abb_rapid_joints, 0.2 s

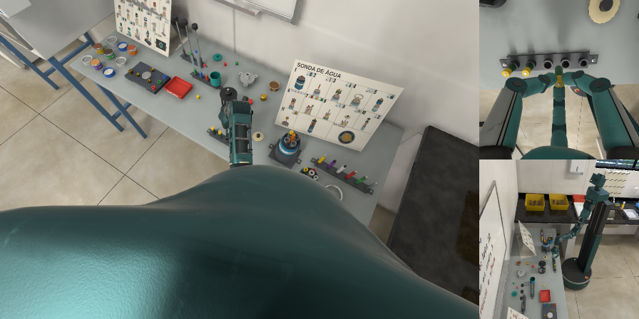R joints -17 18 83 16 -64 156, 523 161 926, 0 0 -100, -78 -63 0, 8, tips 0 -12 152, 11 7 152, -10 6 152. Torso joints 818. Base. Head 15 67. Camera 87 16 1688, 38 10 -92, 25 -97 0
MoveAbsJ [-16.6,18.5,82.9,15.8,-64.2,155.8], vmax, fine, tool0;
g_MoveTo 8.1;
Set_thumb [0.0,-12.3,151.7];
Set_index [11.3,6.5,152.1];
Set_middle [-10.1,5.8,152.4];
Set_torso [817.6];
Set_base [0.0,0.0,0.0];
Set_head [14.5,66.6];

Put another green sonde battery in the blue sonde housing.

MoveAbsJ [-9.6,17.0,90.3,22.0,-73.5,146.6], vmax, fine, tool0;
g_MoveTo 0.0;
Set_thumb [0.0,2.3,144.1];
Set_index [-8.0,-5.1,138.9];
Set_middle [10.3,-5.8,138.1];
